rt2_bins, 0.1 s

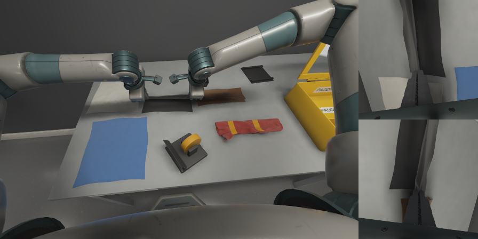R 601 -113 916, 44 -2 -90, 90 -4 44, 2. L 611 105 915, 44 -2 -90, -90 4 -44, 2. Base. Head -6 54. Camera 128 -7 1386, 58 -6 -82, -10 -100 0

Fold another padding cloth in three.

0 122 128 122 128 121 128 254 122 128 122 128 121 128 255 128 128 128 128 128
